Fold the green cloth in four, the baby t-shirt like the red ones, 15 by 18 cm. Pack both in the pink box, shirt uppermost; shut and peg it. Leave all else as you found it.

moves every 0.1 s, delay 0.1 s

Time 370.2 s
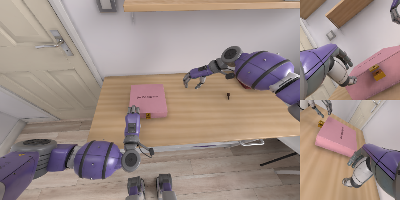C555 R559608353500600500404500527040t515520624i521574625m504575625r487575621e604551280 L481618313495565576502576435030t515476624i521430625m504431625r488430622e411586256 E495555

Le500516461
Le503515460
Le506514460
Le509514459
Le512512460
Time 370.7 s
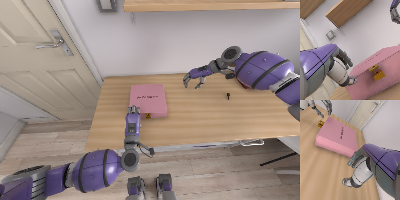C555 R559608353500600500404500527040t515520624i521574625m504575625r487575621e604551280 L481618313495565576502576435030t515476624i521430625m504431625r488430622e413594236 E495555

Le515511461
Le518510460
Le522509461
Le526507461
Le529505462
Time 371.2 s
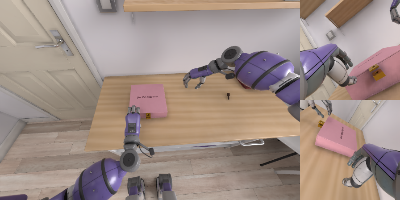C555 R559608353500600500404500527040t515520624i521574625m504575625r487575621e604551280 L481618313495565576502576435030t515476624i521430625m504431625r488430622e423599216 E495555

L500500500e533503463
Le536501465
L496497497500500500500e531498468
L488493492498500500500e514494473
L481490489496500500500
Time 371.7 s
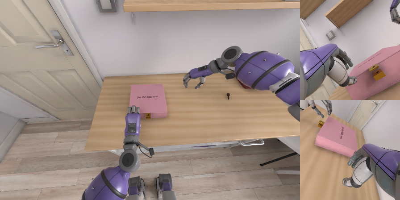C555 R559608353500600500404500527040t515520624i521574625m504575625r487575621e604551280 L480617312495565576502576435030t515476624i521430625m504431625r488430622e437598198 E495555

L478489489496500499500
L476489489496501499500
L474490490496504500500
L471490490497506501500
L468489490497507501500
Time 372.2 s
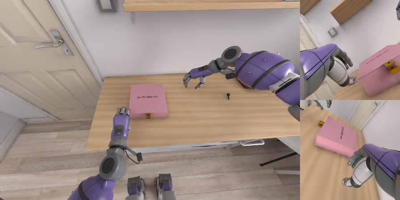C555 R559608353500600500404500527040t515520624i521574625m504575625r487575621e604551280 L467612307498571571500571429030t515476624i521430625m504431625r488430622e423592192 E495555

L465489489497508500500e447469497
L462489489497509500500e443460498
L460489489497509500500e448454497
L458489490497509500500e455450494
L456490490496509500500e465449490
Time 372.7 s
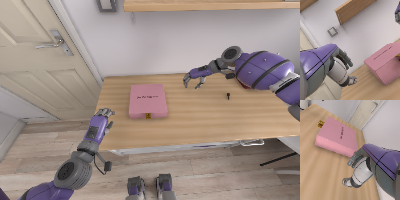C555 R559608353500600500404500527040t515520624i521574625m504575625r487575621e604551280 L449606301509574566488567427030t515476624i521430625m504431625r488430622e396570190 E495555

L456490490496509500500
L455492491497510501500
L456494491497510501500
L456495491497509501500
L456495491498509501500
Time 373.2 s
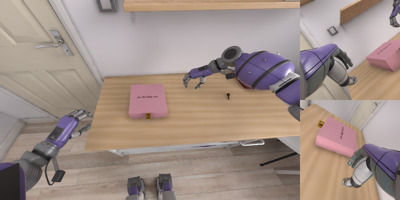C555 R559608353500600500404500527040t515520624i521574625m504575625r487575621e604551280 L426602295520579558474562426030t515476624i521430625m504431625r488430622e393557181 E495555

L458496492498509501500
L462496493499509501500e502505501
L464497493499509501500e499505505
L467498494499509500500e495503508
L470498495498508500500e491499511
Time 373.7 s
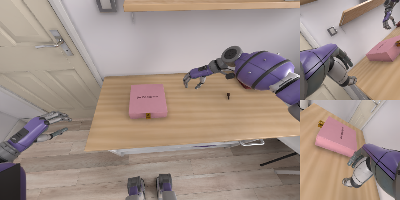C555 R559608353500600500404500527040t515520624i521574625m504575625r487575621e604551280 L406600291528580553462560429030t515476624i521430625m504431625r488430622e394559181 E495555

L471499495498507501500
L472499496499506501500
L473500496499506501500
L480499497499505501500
hold
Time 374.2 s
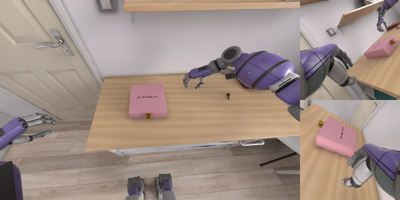C555 R559608353500600500404500527040t515520624i521574625m504575625r487575621e604551280 L391599288533582547452558434030t515476624i521430625m504431625r488430622e390558187 E495555

L498500500
hold
hold
B500499500
B500496500
R500500500 B500492500
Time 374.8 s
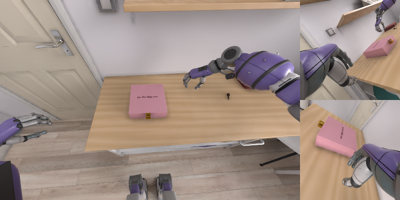C555 R559608353500600500404500527040t515520624i521574625m504575625r487575621e604551280 L390599288534582546451557434030t515476624i521430625m504431625r488430622e390557187 E495555

B500487500
B500483500
B500478500
B499474500
B499471500
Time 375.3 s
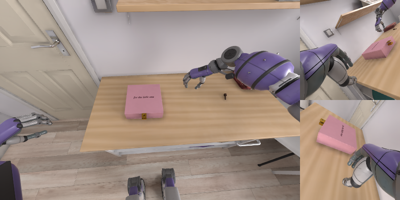C555 R559608353500600500404500527040t515520624i521574625m504575625r487575621e606551280 L390599288534582546451557434030t515476624i521430625m504431625r488430622e391557187 E495555

B499469500
B500467500
B500464500
B500462500
B499461500
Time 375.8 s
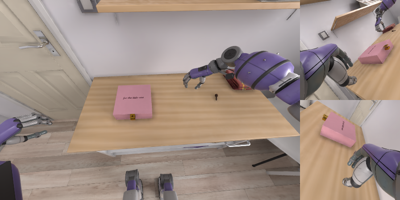C555 R559608353500600500404500527040t515520624i521574625m504575625r487575621e606551280 L390599288534582546451557434030t515476624i521430625m504431625r488430622e392557188 E495555

B499461500
B499461500
B500462501
B500461501
B500463500
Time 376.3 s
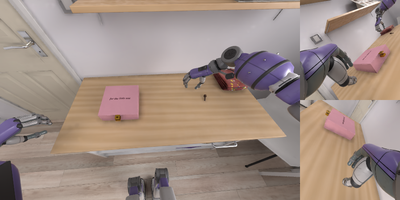C555 R559608353500600500404500527040t515520624i521574625m504575625r487575621e606551280 L390599288534582546451557434030t515476624i521430625m504431625r488430622e391557188 E495555

B499465500
B499467500
B499470500
B500474500
B500478500
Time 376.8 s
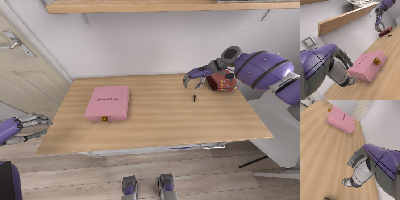C555 R559608353500600500404500527040t515520624i521574625m504575625r487575621e605551280 L390599288533582546451557434030t515476624i521430625m504431625r488430622e390557187 E495555

B500481500
B500486500
B500490500
B500494500
hold
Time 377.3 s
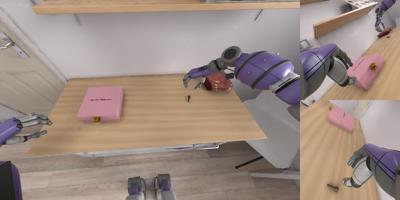C555 R559608353500600500404500527040t515520624i521574625m504575625r487575621e604551280 L390599288533582546451557434030t515476624i521430625m504431625r488430622e389557187 E495555

hold
hold
Rt500499500i500502501m500499500
Rt500493501i499509502m500490495r500496499
Rt500482501i497519501m501475479r501482489
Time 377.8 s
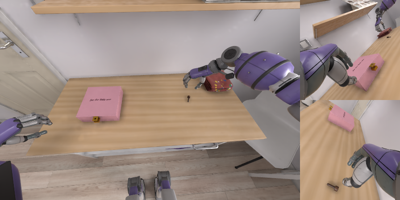C555 R559608353500600500404500527041t515519624i521576626m504574625r487575621e604551280 L390599288534582546451557434030t515476624i521430625m504431625r488430622e389557187 E495555

Rt500474500i495524499m501473464r502469470
Rt500476498i495522497m501482460r503470456
Rt500485497i498513497m501493471r502485459
Ri499505498m501498486r501496478
Rm501499495r500499492
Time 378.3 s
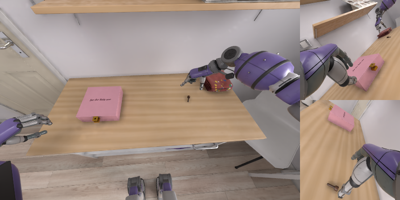C555 R559608353500600500404500527070t515489623i516605624m506544577r490539572e604551280 L390599288534582546451557434030t515476624i521430625m504431625r488430622e389557187 E495555

Rr500501496
Rm500500499
hold
hold
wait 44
R502504501t500506502i500494502
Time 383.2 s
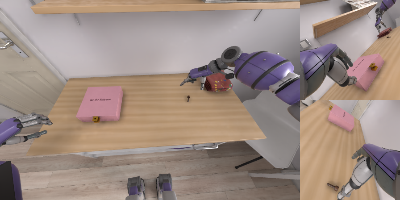C555 R559608353500600500404500527072t515488623i515606623m506543574r490541566e604551280 L390599288534582546451557434030t515476624i521430625m504431625r488430622e389557187 E495555

R504508503t500512502i500486502
R506510504t500516501i500483501
R506511504t500511500i500487500
R506513504t500508499i500489500
R506514504t500510499i500488500
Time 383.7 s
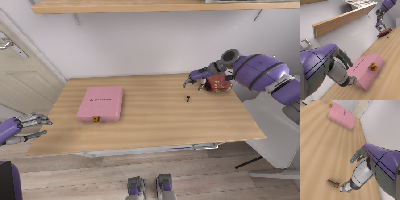C555 R562613355500600500404500527045t515505625i515586625m506543574r490541566e602553281 L390599288533582546451557434030t515476624i521430625m504431625r488430622e389557187 E495555

R505515503t500513500i500488500
R505516503t500512500i500495500
R505517503t500504500
R504517502t501508499i501489498m500500499r500500499
R503517501t500499500i500498500m500501500r500499500
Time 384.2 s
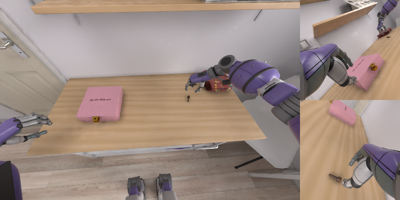C555 R564622356500600500404500527025t515518624i516574625m506543574r490541566e599557283 L390599288533582546451557434030t515476624i521430625m504431625r488430622e389557187 E495555

R502517501t500501500i500498500m500501500
R501515501t501515497i501487497m500500498r500500498
R501513500t500501500i499501500m500499500r500501500
R500512500
R500510500r500500501
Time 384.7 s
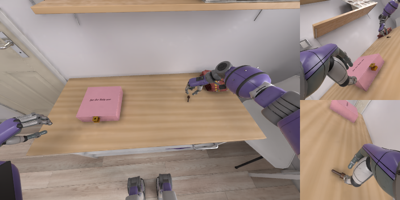C555 R565629357500600500404500527018t515523624i515570625m506543574r490541566e595560284 L390599288533582546451557434030t515476624i521430625m504431625r488430622e389557187 E495555

R500506500
hold
hold
R500504500
R500508500
R500510500
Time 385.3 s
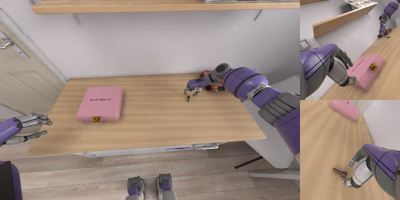C555 R565632357500600500404500527023t515520624i515573625m506543574r490540566e594561284 L390599288534582546451557434030t515476624i521430625m504431625r488430622e389557187 E495555

R501510500
R501510500
R500509500
R500506500
hold
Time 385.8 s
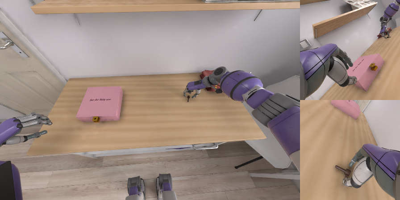C555 R565637357500600500404500527023t515520624i515573625m506543574r490540566e591563285 L390599288533582546451557434030t515476624i521430625m504431625r488430622e389557187 E495555

hold
hold
Rt500505500i500496500
hold
Rt500505500i500496500
Rt500504500i500496500
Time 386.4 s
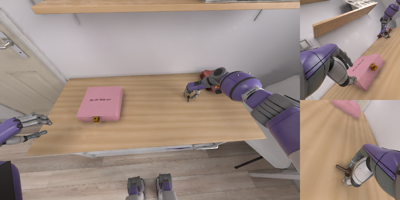C555 R565637357500600500404500527017t515525624i515570625m506543574r490540566e591563285 L390599288534582546451557434030t515476624i521430625m504431625r488430622e389557187 E495555

Rt500503500i500496500
Rt500503500i500496500
Rt500503500i500496500
Rt500503500i500496500
Rt499504500i500495500
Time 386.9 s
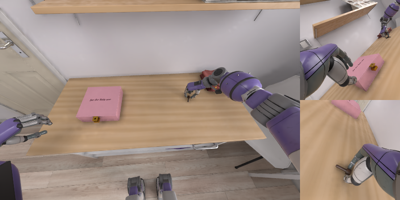C555 R565637357500600500404500527009t515529624i515564625m506543574r490540566e591563285 L390599288534582546451557434030t515476624i521430625m504431625r488430622e389557187 E495555

Ri500495500
Rt500504500i501495500
Rt501502499i501497499
Rt501509497i501491497m500501498r500500498
Rt502515495i502486494m500500497r500500497
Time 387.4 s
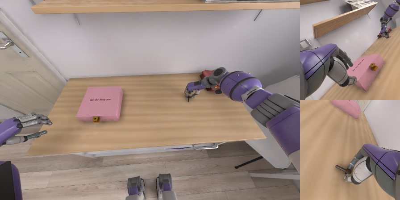C555 R565637357500600500404500527005t515531624i516560625m506543574r490540565e591563285 L390599288534582546451557434030t515476624i521430625m504431625r488430622e389557187 E495555

Rt501517495i502485494m500500497
Rm500500497r500500497
Rt502517495m500500497r500500497
Rm500500497
Rm500500497r500500497
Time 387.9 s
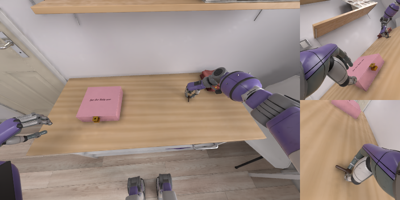C555 R565637357500600500404500527004t515532624i516559625m506544569r490540561e591563285 L390599288534582546451557434030t515476624i521430625m504431625r488430622e389557187 E495555

hold
Rm500500497r500501497
hold
Rm500500497r500501498
hold
hold
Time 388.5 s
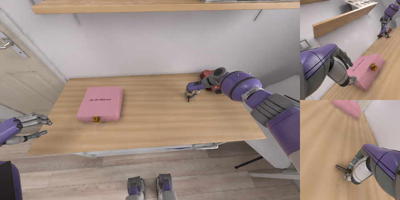C555 R565637357500600500404500527004t515532624i516559625m507544564r490542556e591563285 L390599288534582546451557434030t515476624i521430625m504431625r488430622e389557187 E495555

R500490500m500501499r500502499
R500480500e512489497
R500476500e514486496
R499479499
R498480499503499501500
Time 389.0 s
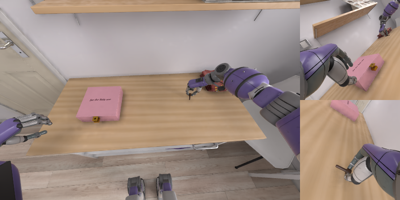C555 R565629356500600500404500527005t515533624i516559625m507545563r490544555e596559284 L390599288534582546451557434030t515476624i521430625m504431625r488430622e389557187 E495555

R497483498505497501500
R494484496507496502500
R490485495508496502500
R486485493508496502500
R482485492508496502500
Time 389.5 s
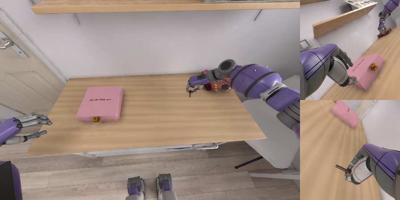C555 R561620355497599512402495521005t515533624i516559625m507545563r490544555e603556278 L390599288534582546451557434030t515476624i521430625m504431625r488430622e389557187 E495555

R477485490508495502500
R474485489509495502500
R470486487509495503500
R467487486510495503500
R463487485510494503500e505497494
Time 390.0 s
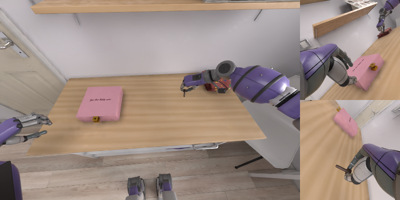C555 R547612349492596528401489511005t515533624i516559625m507545563r490544555e608555272 L390599288534582546451557434030t515476624i521430625m504431625r488430622e389557187 E495555

R462488484510494502500
R461490484510494503500
R461492483511494503500
R462494484511494503500
R464495485511494503500
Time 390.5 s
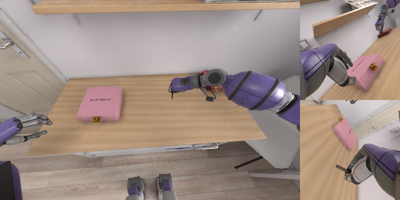C555 R526607342485588544401484498005t515533624i516559625m507545563r490544555e608556271 L390599288534582546451557434030t515476624i521430625m504431625r488430622e389557187 E495555

R464496485511494503500
R464497485511494503500
R463497484511494502500
R463497484512494502500
R463497484512494503500
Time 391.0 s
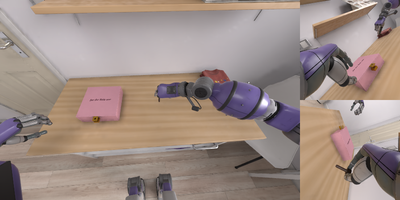C555 R507605335476577559403482484005t515533624i516559625m507545563r490544555e603563272 L390599288533582546451557434030t515476624i521430625m504431625r488430622e389557187 E495555

R462498484511494503500
R462498484511494503500
R462498484511494503500
R462498484511494503500
R463499485511494502500
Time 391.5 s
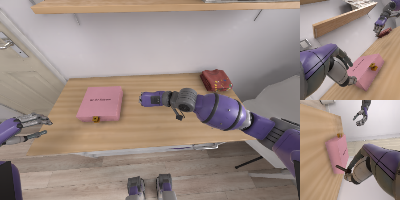C555 R487603327465562570407481470005t515533624i516559625m507545563r490544555e593576271 L390599288533582546451557434030t515476624i521430625m504431625r488430622e389557187 E495555

R463499485512494502500
R463500486511494502500
R464500486510494503500
R465500487510495503500
R466501488510495502500
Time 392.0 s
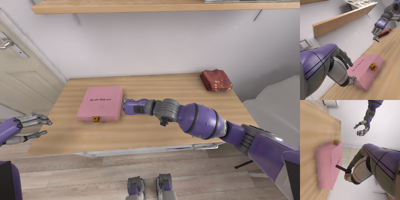C555 R467602320455546577411485457005t515533624i516559625m507545563r490544555e580587270 L390599288533582546451557434030t515476624i521430625m504431625r488430622e389557187 E495555

R467501489510495502500
R468501489510495502500
R469501490509495502500
R469502490507496502500
R469501491506496502500
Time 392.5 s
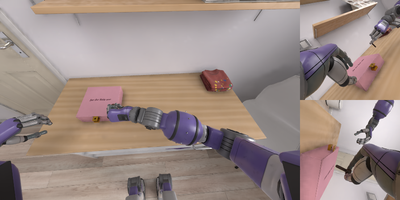C555 R450602315447532579415489448005t515533624i516559625m507545563r490544555e567592270 L390599288533582546451557434030t515476624i521430625m504431625r488430622e389557187 E495555

R468502490506496501500
R469502491507497501500
R471504492506497501500
R473504493505497501500
R476504494505497501500
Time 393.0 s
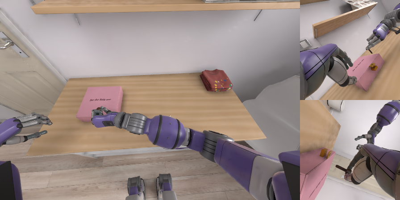C555 R434604310442522579419494442005t515533624i516559625m507545563r490544555e553595270 L390599288533582546451557434030t515476624i521430625m504431625r488430622e389557187 E495555

R478505494505497501500
R483505496505497501500
R486506498505497501500
R490512499
R493516500
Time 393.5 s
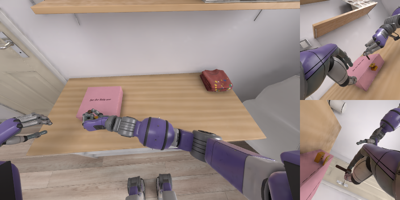C555 R425607309438514577422498438005t515533624i516559625m507545563r490544555e546595270 L390599288533582546451557434030t515476624i521430625m504431625r488430622e389557187 E495555

R496512499
R498505499
hold
R500500500
hold
R501501500
R501503500
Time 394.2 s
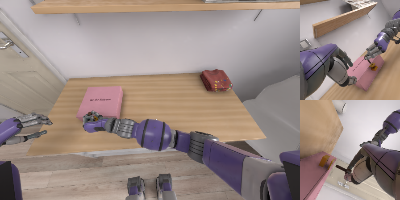C555 R424610308438515577422497438005t515533624i516559625m507545563r490544555e545596269 L390599288534582546451557434030t515476624i521430625m504431625r488430622e389557187 E495555

R501505500
R501506500
R501507500
R500507500
R500507499
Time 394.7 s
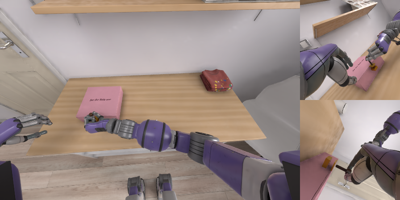C555 R425613308438515577422498438005t515533624i516559625m507545563r490544555e544596269 L390599288534582546451557434030t515476624i521430625m504431625r488430622e389557187 E495555

R500506499t503517494i502486495
R500506500
R500504500
R500502500
hold
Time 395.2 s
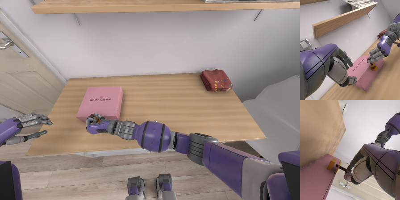C555 R425616308438515577422497438005t516533624i516560625m507545563r490544555e544596268 L390599288534582546451557434030t515476624i521430625m504431625r488430622e389557187 E495555

hold
R500502500
R500503500
R500505500
R500505500
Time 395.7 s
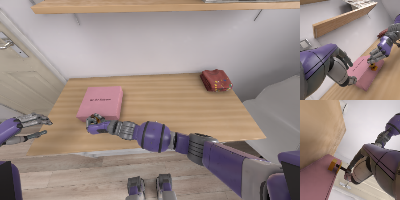C555 R425617308438514577422497438004t516533624i516560625m507545563r490544555e544596268 L390599288534582546451557434030t515476624i521430625m504431625r488430622e389557187 E495555

R500506500
R499506500
R499506500
R500505500
R500504500
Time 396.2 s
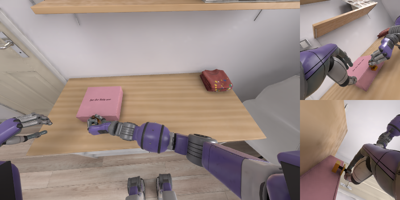C555 R425620308438514577422498438004t516533624i516560625m507545563r490544555e543597267 L390599288534582546451557434030t515476624i521430625m504431625r488430622e389557187 E495555

R500504500
hold
hold
hold
R500501500
hold
